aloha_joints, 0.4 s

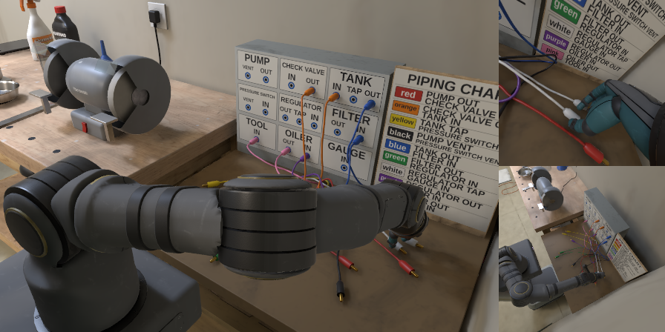R joints 83 75 63 87 103 -23 -150, 536 -291 23, 15 22 -96, 91 -41 5, 10, tips 13 23 104, 13 56 105, 5 36 62. Torso joints 544. Base. Camera -118 -407 550, 69 51 -51, 59 -81 -1
[1.444, 1.309, 1.098, 1.518, 1.803, -0.394, -2.626, 0.13, 0.013, 0.023, 0.104, 0.013, 0.056, 0.105, 0.005, 0.036, 0.062, 0.544, 0.000, 0.000, 0.000]

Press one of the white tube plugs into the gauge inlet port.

[1.427, 1.331, 1.075, 1.505, 1.783, -0.373, -2.620, 0.16, 0.012, 0.022, 0.104, 0.013, 0.057, 0.105, 0.005, 0.036, 0.063, 0.543, 0.000, 0.000, 0.000]
